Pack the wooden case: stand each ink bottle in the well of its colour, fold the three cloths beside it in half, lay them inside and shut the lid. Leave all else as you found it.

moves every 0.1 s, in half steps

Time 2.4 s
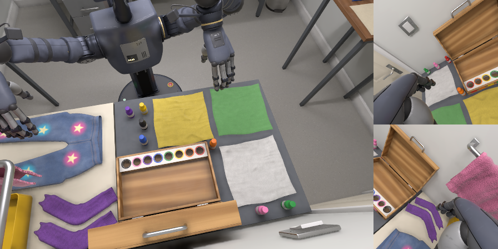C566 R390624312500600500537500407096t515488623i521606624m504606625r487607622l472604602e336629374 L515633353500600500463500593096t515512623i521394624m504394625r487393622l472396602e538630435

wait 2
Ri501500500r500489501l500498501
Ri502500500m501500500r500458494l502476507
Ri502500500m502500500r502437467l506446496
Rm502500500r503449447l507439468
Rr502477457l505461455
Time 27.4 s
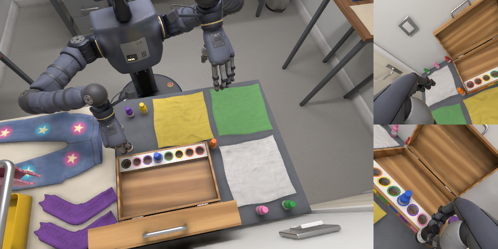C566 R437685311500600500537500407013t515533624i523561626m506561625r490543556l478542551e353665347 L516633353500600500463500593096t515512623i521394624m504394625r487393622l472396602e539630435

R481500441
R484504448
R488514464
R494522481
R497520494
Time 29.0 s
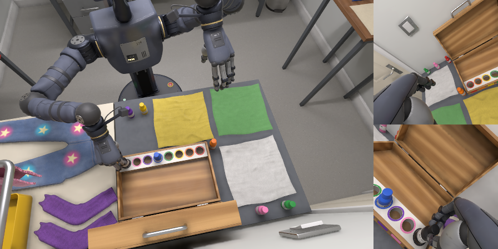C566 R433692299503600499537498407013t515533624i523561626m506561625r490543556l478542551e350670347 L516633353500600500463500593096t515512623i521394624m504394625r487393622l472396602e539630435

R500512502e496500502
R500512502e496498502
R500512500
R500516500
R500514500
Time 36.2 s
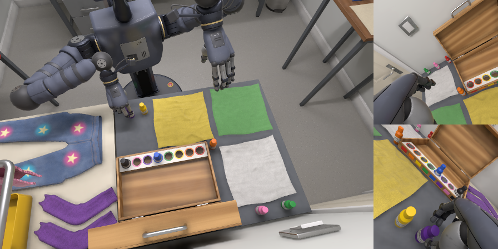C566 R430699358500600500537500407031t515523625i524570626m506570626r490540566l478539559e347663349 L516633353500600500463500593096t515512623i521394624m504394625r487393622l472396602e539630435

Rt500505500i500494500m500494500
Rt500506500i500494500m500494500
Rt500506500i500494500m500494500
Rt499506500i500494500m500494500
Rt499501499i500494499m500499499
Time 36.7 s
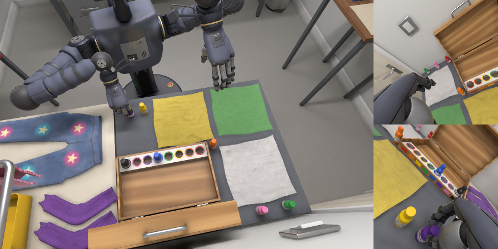C566 R430699358500600500537500407015t515530625i524560626m507561626r490540566l478539559e347663349 L516633353500600500463500593096t515512623i521394624m504394625r487393622l472396602e539630435

Rt500505498i500498499m500497498
Rt501512496i499497498m500495497r500500499l501500499
Rt502515496i499497498m499494497r500500497l501500497
Rt501513497i499495499m499494498
Rr500500497
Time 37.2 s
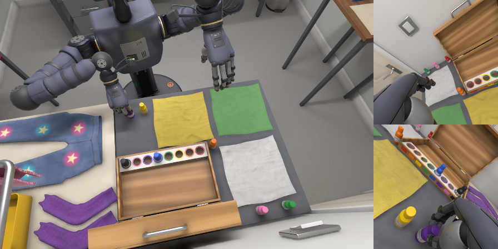C566 R430699358500600500537500407013t515532624i524560625m506561625r490540563l479539557e347663349 L516633353500600500463500593096t515512623i521394624m504394625r487393622l472396602e539630435

Rt501511497i499494498m500493498r500500497l501500498
Rl501501498
Rr500500497l500501498
Rr500500497l500500498
R500494502
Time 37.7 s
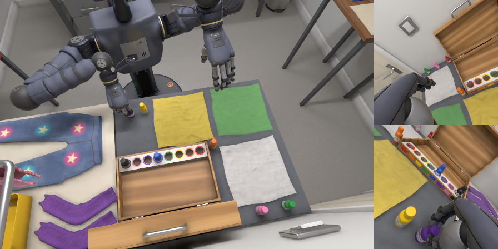C566 R430699358500600500537500407013t516531625i524559625m506560626r490540559l479540554e347663349 L516633353500600500463500593096t515512623i521394624m504394625r487393622l472396602e539630435

R500486502r500501498l500501498
R500474500
R500460498
R501454494r499501499l500501499
R506454487
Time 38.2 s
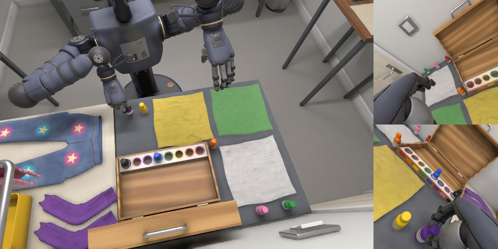C566 R430691358500600500537500407013t516531625i524559625m506560626r490541557l479541552e347659350 L516633353500600500463500593096t515512623i521394624m504394625r487393622l472396602e539630435

R511462475
R519476460r500501499
R525488447e512498497
R527496441
R528498437
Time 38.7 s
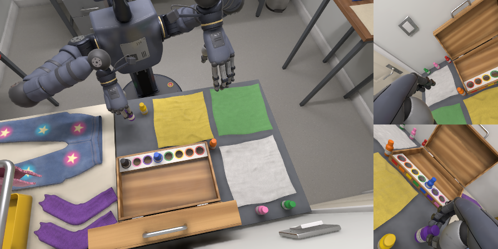C566 R435685348500600501537500407013t516531625i524559625m506560626r490542556l478542551e350658349 L516633353500600500463500593096t515512623i521394624m504394625r487393622l472396602e539630435

R530500437t501514496i498494498m500492496r500501499
R530502437t501512497m500493497
R528500437t501514496
R528500437498502500500t501515495i499493498m499492496
R529500439t501516495e527500493
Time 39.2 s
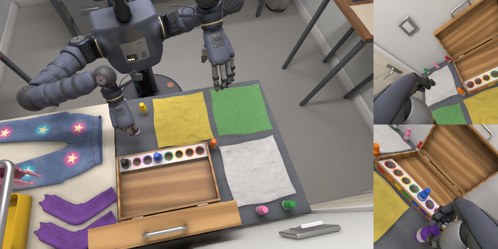C566 R443685329500600501537501407013t516531625i524559625m506560626r490543556l478542551e357660347 L515633353500600500463500593096t515512623i521394624m504394625r487393622l472396602e539630435

R529500439e527496495
R528498437
R528498437
R527500439
R527502445
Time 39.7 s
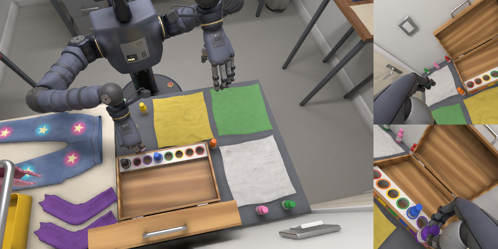C566 R451685313500600500537500407013t516532625i524559625m506560625r490543556l478542551e365660345 L516633353500600500463500593096t515512623i521394624m504394625r487393622l472396602e539630435

R522504452
R516510464t501513496m500493497
R509518479t501511497i499495498m500494498
R505520491
R500518498
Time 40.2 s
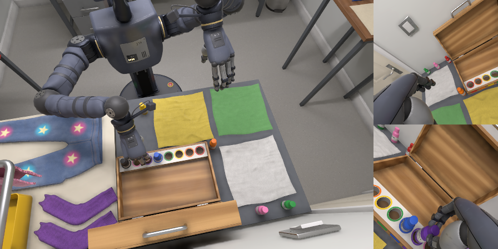C566 R455689303500600500537500407013t516532625i524559625m506560626r490543556l478542551e370663344 L516633353500600500463500593096t515512623i521394624m504394625r487393622l472396602e539630435

R500512500
hold
hold
R500498502
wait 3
R502500502500500502500
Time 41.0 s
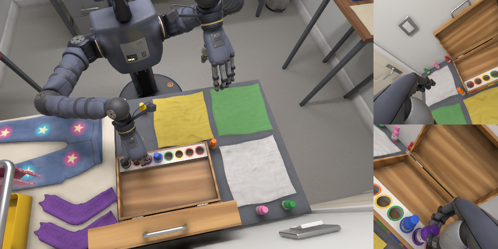C566 R455690303500600500536500407013t516532625i524559625m506560626r490543556l478542551e370664344 L516633353500600500463500593096t515512623i521394624m504394625r487393622l472396602e539630435

R502502502
R500504500
R498506500
R500510500
R500512500
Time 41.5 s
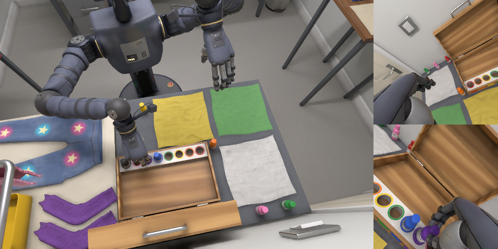C566 R455691303499600500536500407013t516532625i524559625m506560626r490543556l478542551e370664344 L515633353500600500463500593096t515512623i521394624m504394625r487393622l472396602e539630435

R500514500e498500500
R500516500
R500514500
R500512500
R500510500
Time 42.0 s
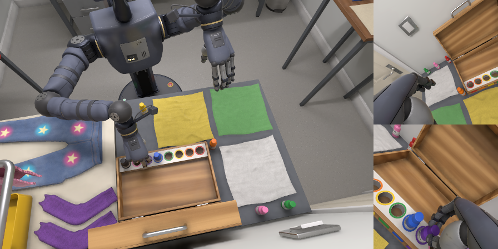C566 R455696303499600500537500407013t516532625i524559625m506560626r490543556l478542551e369665344 L515633353500600500463500593096t515512623i521394624m504394625r487393622l472396602e539630435

R498508500
R498504500
R500502500
hold
hold
hold
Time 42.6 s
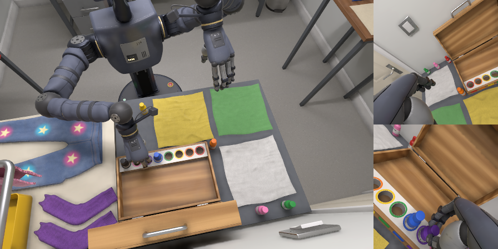C566 R455697303499600500536500407013t516532625i524559625m506560626r490543556l478542551e369666343 L516633353500600500463500593096t515512623i521394624m504394625r487393622l472396602e539630435

Rt500506499i499497500m500497499
Rt499500500i500499500m500499500
Rt500499500i500501500m500502500
Rt500498500i500503500m500503500
Rt500497500i500505500m500504500
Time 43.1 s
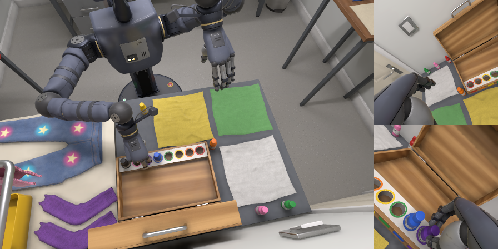C566 R455697303499600500536500407018t515529625i524561626m506563626r490543556l478542551e369666343 L516633353500600500463500593096t515512623i521394624m504394625r487393622l472396602e539630435

Rt500493500i500509500m500508500r500499502l500499501
Rt500488499i500514499m500513499r500497503l500499503
Rr500498506l500499503
Rt500494500i500507500r500499504l501499506
Rl501499505
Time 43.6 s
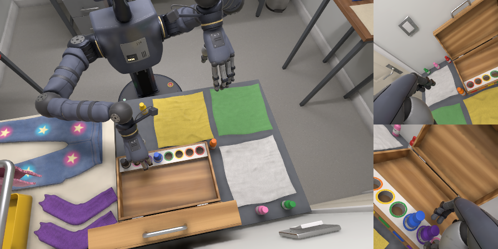C566 R455697303499600500536500407043t515517624i524575625m506576625r490540561l478540555e369666343 L516633353500600500463500593096t515512623i521394624m504394625r487393622l472396602e539630435

Rr500500502
Rr500500502
Rr500500502l500500501
Rr500500502
Rr500500502
Rr500500502
Rl500499501
R500494502
R500486502
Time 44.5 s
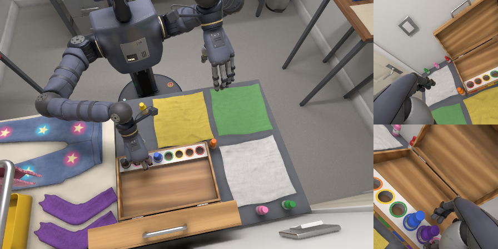C566 R455697303499600500536500407044t515517625i524576625m506576625r490540566l478539560e369666344 L516633353500600500463500593096t515512623i521394624m504394625r487393622l472396602e539630435

R500472502
R500458502
R499454510
R497460526
R493472545
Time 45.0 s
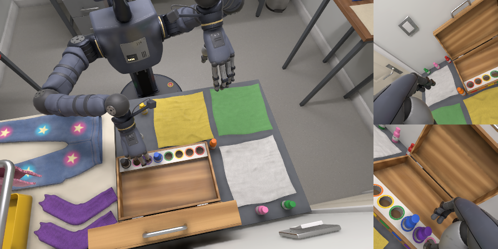C566 R455687306499600500536500407044t515517625i524576625m506576625r490540566l478539560e370661344 L516633353500600500463500593096t515512623i521394624m504394625r487393622l472396602e539630435

R489484561e479484506
R487494571e477486505
R487500573e479494504
R489500575e483494504
R487500575e487492505
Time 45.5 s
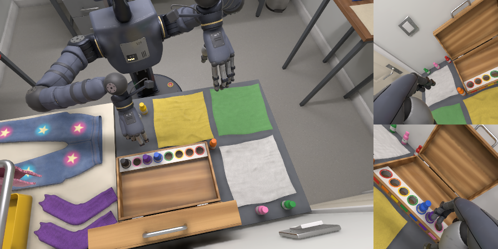C566 R452685324500600499536499407044t515517625i524576625m506576625r490540566l478539560e365659346 L516633353500600500463500593096t515512623i521394624m504394625r487393622l472396602e539630435

R487498575e492492503
R489498575e492488503
R489500575
R487500575502500500500
R489500575
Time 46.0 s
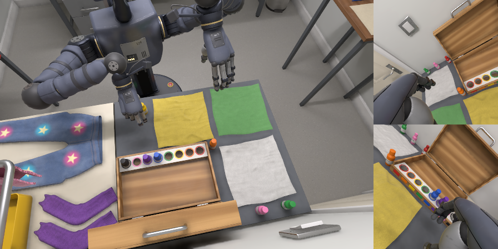C566 R448685345500600500536500407044t515517625i524576625m506576625r490540566l478539560e363656347 L516633353500600500463500593096t515512623i521394624m504394625r487393622l472396602e539630435

R489500575e503468510
R490506569e500458514
R491514557
R493528541
R495542522
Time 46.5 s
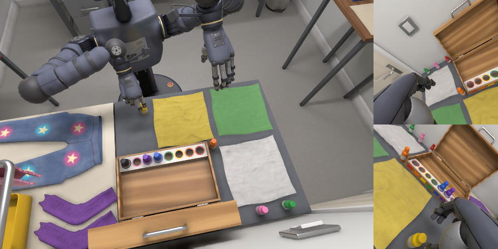C566 R446688362500600500536500407044t515517625i524576625m506576625r490540566l478539560e365650348 L515633354500600500463500593096t515512623i521394624m504394625r487393622l472396602e539629435

R499546510
R500542504
R500534500
R500524498
R500514500
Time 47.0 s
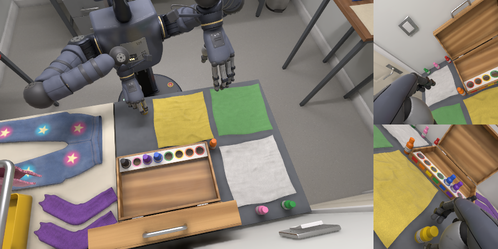C566 R446698363499600500536500407044t515517625i524576625m506576625r490540566l478539560e366655347 L516633353500600500463500593096t515512623i521394624m504394625r487393622l472396602e539630435

hold
hold
hold
Rt500506499i499495500m500495500
hold
Ri500495500
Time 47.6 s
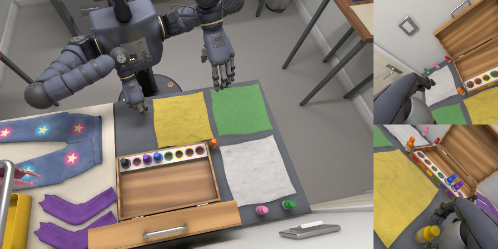C566 R446699363500600500536500407037t515521624i523573625m506573625r490540566l478539560e366655346 L516633353500600500463500593096t515512623i521394624m504394625r487393622l472396602e539630435

Rt500503500i500495500m500495500
Rt500503500i500495500
Ri500495500m500495500
Rt500503500i500495500m500495500
Rt500503500i500495500m500495500
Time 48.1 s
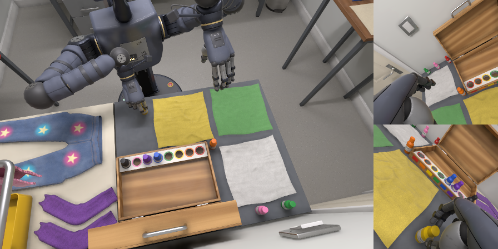C566 R446699363500600500536500407027t515525624i524566625m506567625r490540566l478539560e366655346 L516633353500600500463500593096t515512623i521394624m504394625r487393622l472396602e539630435

Rt500503500i500495500m500495500
Rt500504500i500495500m500495500
Ri500495500m500495500
Rt499504500i500494500m500495500
Rt499499500i500494500m500501500
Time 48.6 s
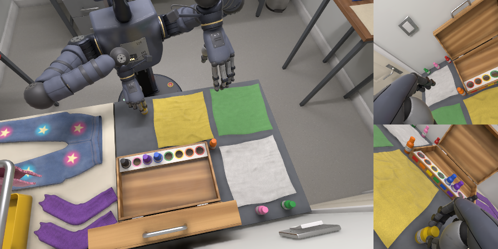C566 R446699363500600500537500407016t516528624i524559626m506560626r490540566l478539560e366655346 L516633353500600500463500593096t515512623i521394624m504394625r487393622l472396602e539630435

Rt500502499i500499499m500499499
Rt501508498i499498498m500496498r500500499l501501499
Rt501513497i499497498m500494498r500500497l501500497
Rt501510498m500496499l501500497
Rt501510498i499495499m500495498r500500497l501500497
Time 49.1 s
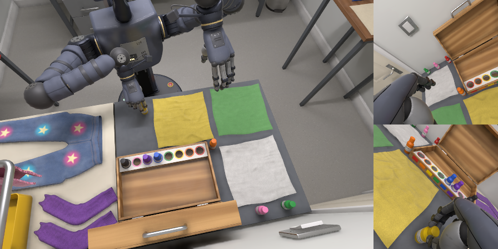C566 R446699363500600500536500407013t515530624i524557625m506560625r490540563l479539558e366655346 L516633353500600500463500593096t515512623i521394624m504394625r487393622l472396602e539630435

Rt501509498r500500497l501500497
hold
Rr500500497l500500498
R500496500
R500488500r500501497l500500498
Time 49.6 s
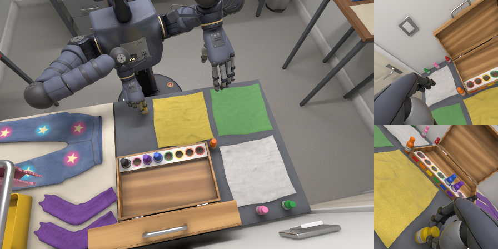C566 R446699363499600500537500407013t516530624i524557626m506559625r490540559l479539554e366655346 L516633353500600500463500593096t515512623i521394624m504394625r487393622l472396602e539630435

R500476500
R500462500
R502454496r499501499l500501499
R507452489
R517462478e503482506
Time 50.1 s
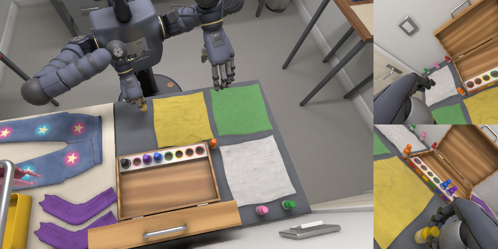C566 R446689362500600500536500407013t516530624i524557626m506559625r490541557l479540552e366651348 L515633353500600500463500593096t515512623i521394624m504394625r487393622l472396602e539630435

R528474465r500501499l500501499e510488503
R536486454
R540496448
R543500445
R543500445498500498500
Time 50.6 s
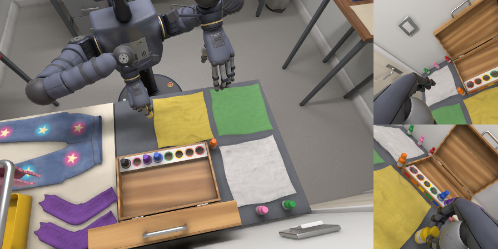C566 R456685349499600501537501407013t516530624i524557626m506559625r490542556l478541551e371650348 L516633353500600500463500593096t515512623i521394624m504394625r487393622l472396602e539630435

R543500445t501512497i499495498m499493497r500501499l500501500
R543500445t501513497i499494498
R545500445t501514496m500492497
R543500445e532502500
R543500445e534500502
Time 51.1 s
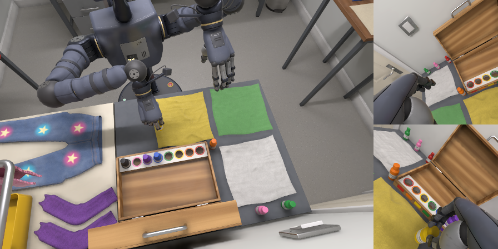C566 R467685336500600500537501407012t516530624i524556626m506559625r490543556l478542551e380653347 L516633353500600500463500593096t515512623i521394624m504394625r487393622l472396602e539629435

R543500445i498494497m499492496e538502503
R543500445
R543498445
R543500447
R540500448
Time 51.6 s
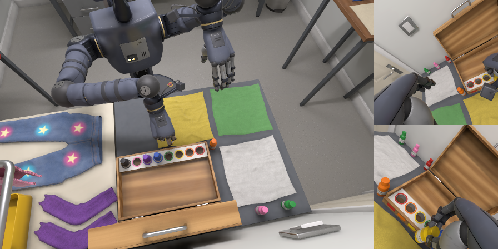C566 R480685319500600500537500407012t516530624i523557625m506559625r490543556l478542551e391654348 L516633353500600500463500593096t515512623i521394624m504394625r487393622l472396602e539630435

R538502452
R533504460
R524510471
R512518483
R505520493
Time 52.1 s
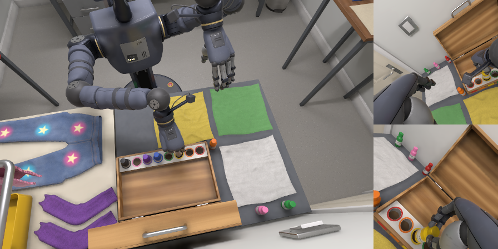C566 R487688309500600500537500407012t516530624i523557625m506559625r490543556l478542551e401657349 L516633353500600500463500593096t515512623i521394624m504394625r487393622l472396602e539630435

R500516498
R500510500
hold
hold
hold
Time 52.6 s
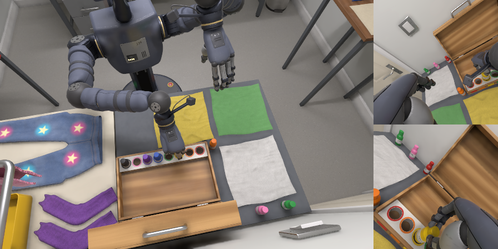C566 R488690309500600500537500407012t516530624i523557625m506559625r490543556l478542551e400658349 L516633353500600500463500593096t515512623i521394624m504394625r487393622l472396602e539630435

R500500500504500502500
R502500498505500505500
R502502498
R500504500
R500508500
